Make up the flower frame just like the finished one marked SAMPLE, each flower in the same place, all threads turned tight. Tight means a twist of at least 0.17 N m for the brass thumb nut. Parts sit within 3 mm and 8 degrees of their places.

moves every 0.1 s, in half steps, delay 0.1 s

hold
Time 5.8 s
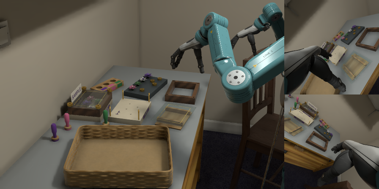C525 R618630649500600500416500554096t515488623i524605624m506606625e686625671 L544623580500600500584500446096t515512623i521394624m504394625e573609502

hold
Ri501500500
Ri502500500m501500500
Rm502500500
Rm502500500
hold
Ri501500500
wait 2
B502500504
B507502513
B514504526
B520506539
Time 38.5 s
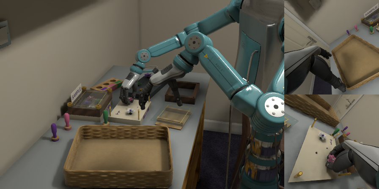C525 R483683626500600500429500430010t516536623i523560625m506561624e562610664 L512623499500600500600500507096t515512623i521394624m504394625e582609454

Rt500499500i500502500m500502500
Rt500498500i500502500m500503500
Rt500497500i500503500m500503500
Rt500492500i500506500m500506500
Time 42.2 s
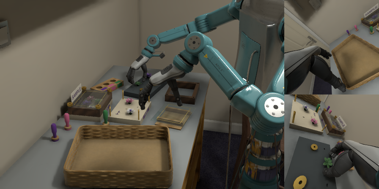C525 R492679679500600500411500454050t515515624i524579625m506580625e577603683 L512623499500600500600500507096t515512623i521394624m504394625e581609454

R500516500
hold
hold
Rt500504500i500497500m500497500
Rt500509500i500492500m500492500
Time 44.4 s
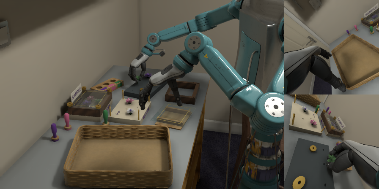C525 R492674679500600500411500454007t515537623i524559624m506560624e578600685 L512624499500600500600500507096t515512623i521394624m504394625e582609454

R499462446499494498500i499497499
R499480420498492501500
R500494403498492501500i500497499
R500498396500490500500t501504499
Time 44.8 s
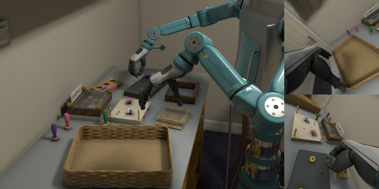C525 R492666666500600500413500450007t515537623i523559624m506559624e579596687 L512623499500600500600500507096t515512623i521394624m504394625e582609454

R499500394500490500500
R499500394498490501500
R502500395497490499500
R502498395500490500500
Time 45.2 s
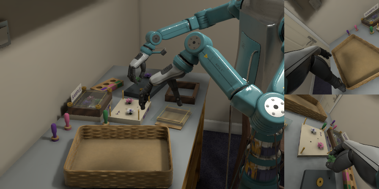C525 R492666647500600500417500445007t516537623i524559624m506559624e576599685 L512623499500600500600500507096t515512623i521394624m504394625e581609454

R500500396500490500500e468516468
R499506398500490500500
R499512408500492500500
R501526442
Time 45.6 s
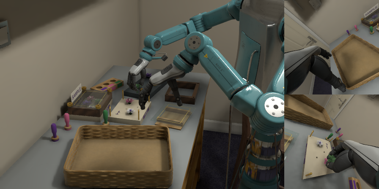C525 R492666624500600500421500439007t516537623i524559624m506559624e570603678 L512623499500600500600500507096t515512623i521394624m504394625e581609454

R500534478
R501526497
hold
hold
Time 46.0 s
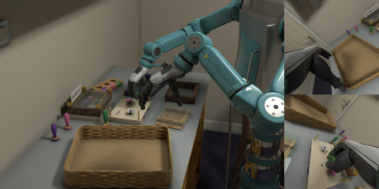C525 R492671617500600500422500438007t516537623i524559624m506559624e567607673 L512623499500600500600500507096t515512623i521394624m504394625e582609454

hold
R501514502
R502528503500498500500
R502532503
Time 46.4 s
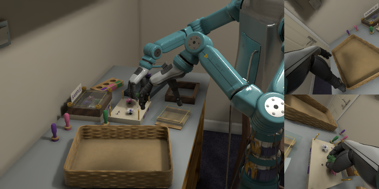C525 R492674617500600500422500438007t516537623i524559624m506559624e567607673 L512623499500600500600500507096t515512623i521394624m504394625e582609454

R501528502
R502522499
R500516500
R500514500
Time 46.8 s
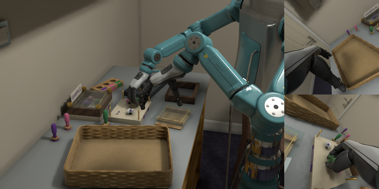C525 R492679617500600500422500437007t516537623i524559624m506559624e568609671 L512623499500600500600500507096t515512623i521394624m504394625e582609454

R499514498
R499514498
R500512500
R500508500
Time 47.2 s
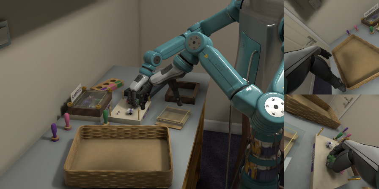C525 R492682617500600500422500437007t516537623i524559624m506559624e567611670 L512623499500600500600500507096t515512623i521394624m504394625e582609454

hold
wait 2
Rt500502500i500499500m500499500
Rt501500500i500499500m500499500
Rt500499500i500501500m500501500
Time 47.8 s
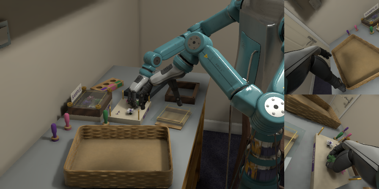C525 R492683617500600500422500437007t516537623i524559625m506559624e567611669 L512623499500600500600500507096t515512623i521394624m504394625e582609454

Rt500498500i500502500m500502500
Rt500498500i500503500m500503500
Rt500497500i500503500m500504500
Rt500490500i500509500m500509500
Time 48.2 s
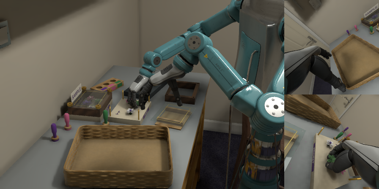C525 R492683617500600500422500437011t516535623i524561625m506561625e567611669 L512623499500600500600500507096t515512623i521394624m504394625e582609454

Rt499489501i500510501m500510501
Rt499490501i500509501
Rm500504500
Ri500503500
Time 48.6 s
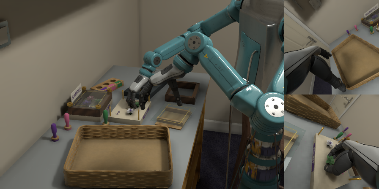C525 R492682617500600500422500437031t515524624i524570625m506571625e567611669 L512623499500600500600500507096t515512623i521394624m504394625e582609454

Rt500498500i500502500
Ri500502500
Ri500502500
R500488500
R500466500
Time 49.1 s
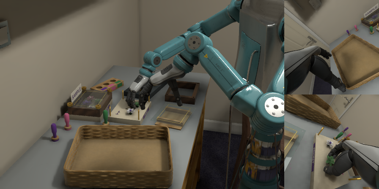C525 R492682617500600500422500437037t515521624i524573625m506572625e567611669 L512623499500600500600500507096t515512623i521394624m504394625e582609454

R499442503501502502500t500494500i500506500m500506500
R500428507501504502500t500488500i500510500m500512500
R502430522500510500500i500509500
R506446543500520500500
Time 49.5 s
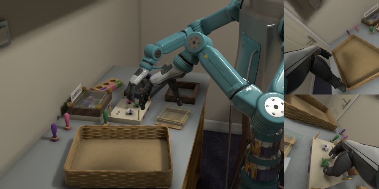C525 R492672618499600500421499438048t515516624i524579625m506578625e568607673 L512623499500600500600500507096t515512623i521394624m504394625e582609454

R509468563500530500500
R512488575499534498500e535476540
R513496580499538498500e535476537
R512502582500538500500
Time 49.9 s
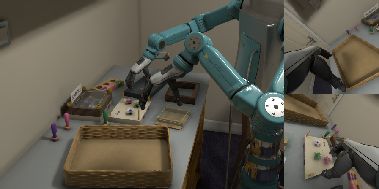C525 R494664630499600500411500455060t515509624i524584625m506584625e574602682 L512623499500600500600500507096t515512623i521394624m504394625e582609454

R512504582500538500500
R513506584502538499500
R514508581502538499500
R514508581500538500500
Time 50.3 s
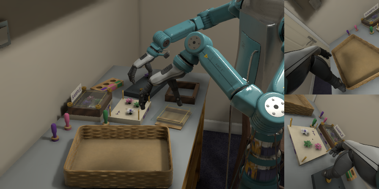C525 R497664648500600500402500482060t515509624i524584625m506584625e582598688 L512623499500600500600500507096t515512623i521394624m504394625e582609454

R512510582500538500500
R512510582500538500500
R512510582500538500500
R512510582502540499500
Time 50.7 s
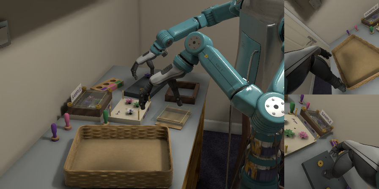C525 R500666665500600500400500510060t515509624i524584625m506584625e587595691 L512623499500600500600500507096t515512623i521394624m504394625e582609454

R512510582502540499500
R514510581500538500500
R512510582501538502500
R512510582503538501500
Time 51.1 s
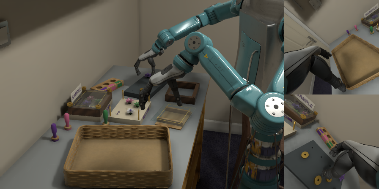C525 R502668683500600500407500538060t515509624i524584625m506584625e590593693 L512623499500600500600500507096t515512623i521394624m504394625e582609454

R512510578502538499500
R511508573500538500500
R509510563500532500500e494498499
R508510550500522500500e494500499
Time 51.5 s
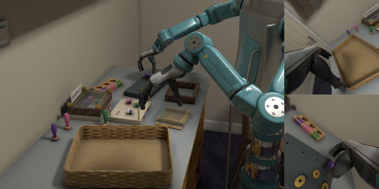C525 R505671700500600500422500562060t515509624i524584625m506584625e591593693 L512623499500600500600500507096t515512623i521394624m504394625e582609454

R504506533502512499500
R504504514
hold
R500500500
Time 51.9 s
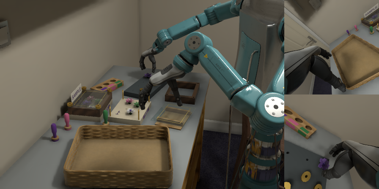C525 R506672707501600500429500570060t515509624i524584625m506584625e590594693 L512623499500600500600500507096t515512623i521394624m504394625e582609454

hold
R499508498
R498524497499500503500
R498534497
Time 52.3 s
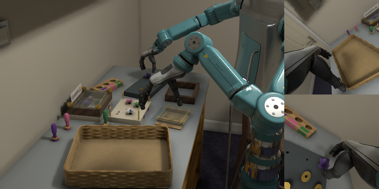C525 R506673707500600500429500570060t515509624i524584625m506584625e590594693 L512623499500600500600500507096t515512623i521394624m504394625e582609454

R499534498
R500530500
R502528499
R500520500
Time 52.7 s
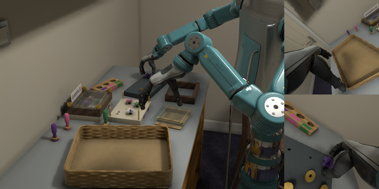C525 R506680707500600500429500570060t515509624i524584625m506584625e589598691 L512623499500600500600500507096t515512623i521394624m504394625e582609454

R500510500
R500502500
hold
Rt500507500i500494500m500495500
Rt500513500i500489500m500489500
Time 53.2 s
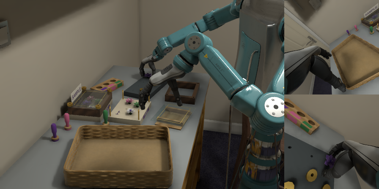C525 R506682706500600500429500570060t515509624i524584625m506584625e589600690 L512623499500600500600500507096t515512623i521394624m504394625e582609454

Rt500513500i500488500m500488500
Rt500511500i500488500m500489500
Rt500509500i500489500m500489500
Rt500508500i500495500m500496500
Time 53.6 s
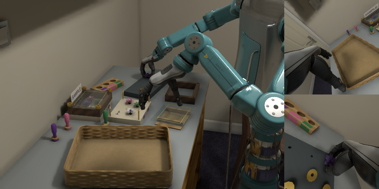C525 R506682706500600500429500570035t515522624i524571626m506572625e589600690 L512623499500600500600500507096t515512623i521394624m504394625e582609454

Rt500502500i500496500m500496500
Rt500499500m501500500
Rt501502499i499497499m500498499
Rt501507498i499496499m500496499
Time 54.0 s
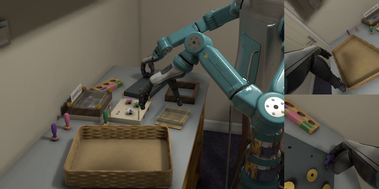C525 R506682706500600500429500570024t515526624i524565626m506566625e589600690 L512623499500600500600500507096t515512623i521394624m504394625e582609454

Rt501509498i499496499
Ri500495499m500495499
Rt500507499
Rm500495499
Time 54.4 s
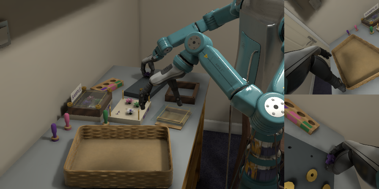C525 R506682706500600500429500570019t515529623i524562625m506565625e589600690 L512623499500600500600500507096t515512623i521394624m504394625e582609454

Rt500508498i499496499
R500488500t501507498m500497499
R500466500
R500446500t501506499
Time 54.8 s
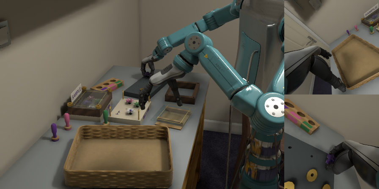C525 R506681706500600500429500570018t515530623i524561625m506563625e589600690 L512623499500600500600500507096t515512623i521394624m504394625e582609454

R500436500
R495438484500498500500t501505499
R487452456500496500500t501506499i499497499
R480468427499494498500
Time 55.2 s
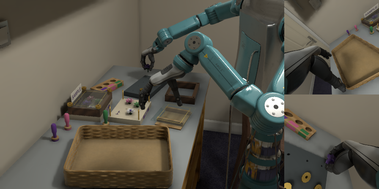C525 R506669705499600501429499570018t515529624i524561625m506563624e591592694 L512623499500600500600500507096t515512623i521394624m504394625e582609454

R474480407499492498500
R472486399500492500500e468524480
R471488398500494500500
R471488398500494500500
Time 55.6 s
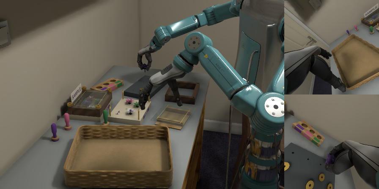C525 R501664687500600500425499566018t515529624i524561625m506563624e587595691 L512623499500600500600500507096t515512623i521394624m504394625e582609454

R471490395499492498500
R471490395499492498500
R471488398500492500500
R471488398500492500500
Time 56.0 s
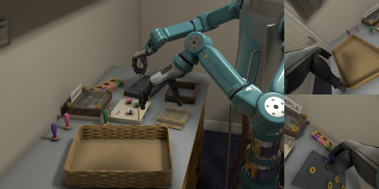C525 R494661665500600500422500562018t515529624i524561625m506563624e579603684 L512623499500600500600500507096t515512623i521394624m504394625e582609454

R472488397500492500500e451522448
R472492397500492500500e449518445
R471494398498492501500
R471506398498494501500
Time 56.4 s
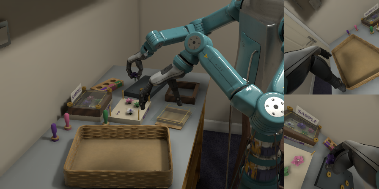C525 R488659643500600500418500558018t515529624i524561625m506563624e568608673 L512623499500600500600500507096t515512623i521394624m504394625e581609454

R472520400500494500500
R474532403500492500500
R475540409500492500500
R481544429500494500500
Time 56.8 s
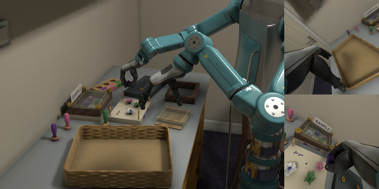C525 R482662622500600500416500553018t515529624i524561625m506563624e559613657 L512623499500600500600500507096t515512623i521394624m504394625e581609454

R489544460
R496534486
R501518497
hold
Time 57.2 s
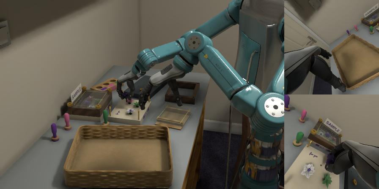C525 R479671612501600500414501551018t515529624i524561625m506563624e557616647 L512623499500600500600500507096t515512623i521394624m504394625e581609454

hold
hold
R498516501e499498498
R497532502501502502500
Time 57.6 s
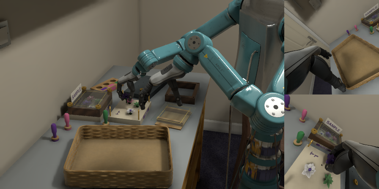C525 R479672612500600500414500551018t515529624i524561625m506563624e557616647 L512623499500600500600500507096t515512623i521394624m504394625e581609454

R496536500
R499530498
R500522500
R500518500
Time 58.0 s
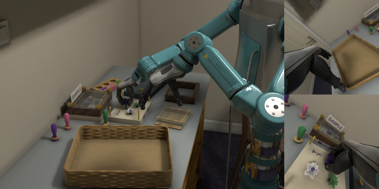C525 R479679612500600500415500552018t515529624i524561625m506563624e557617644 L512623499500600500600500507096t515512623i521394624m504394625e582609454

R500518500
R502516499
R503510498t500503499i500497500m500497499
R502504499
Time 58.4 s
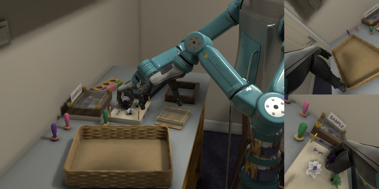C525 R479682612500600500415500552014t515533623i523560624m506562624e557618643 L512623499500600500600500507096t515512623i521394624m504394625e582609454

Rt499501500i500498500
Rt499499500i500499500m500499500
R500498500t499499501i500501501m500500501
R500486500
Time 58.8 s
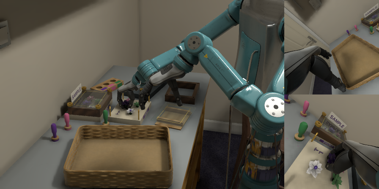C525 R479682612500600500415500552014t514531623i524559625m506561624e558618643 L512623499500600500600500507096t515512623i521394624m504394625e582609454

R500474500i500499500
R500466500
R500466500499500498500t501500500i500499499
R500468500
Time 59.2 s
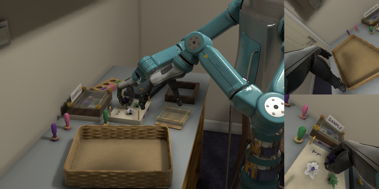C525 R479677612500600500415500552016t514530624i524560625m506562625e557618644 L512623499500600500600500507096t515512623i521394624m504394625e582609454

R500474500m501500500
R500484500
hold
hold
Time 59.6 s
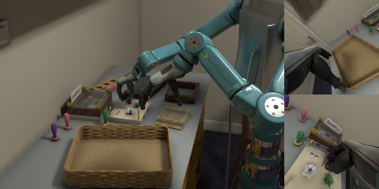C525 R479672612500600500415500552017t515529624i524560625m507562625e557616646 L512623499500600500600500507096t515512623i521394624m504394625e582609454

Rm499500500
R500502500
R498516501
R497530502
R498534501
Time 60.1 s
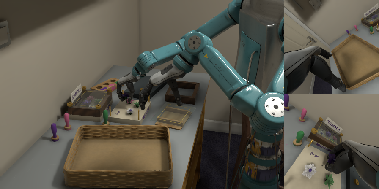C525 R479674612500600500415500552017t515530624i524560625m506563625e557617645 L512623499500600500600500507096t515512623i521394624m504394625e582609454

R500528500e501502497
R501522502t500499500
R498516501499500503500
R500516500
